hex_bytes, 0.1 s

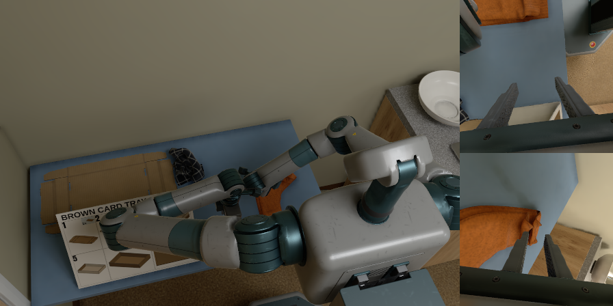R 260 1490 951, 49 65 58, 41 -76 50, 31. L 46 1422 705, 0 100 0, 24 0 -97, 74. Base. Camera 1550, 3 82 57, 100 -4 0

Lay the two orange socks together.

7F98237F58CC7FB7FA7F88008008008008008006C2800800800
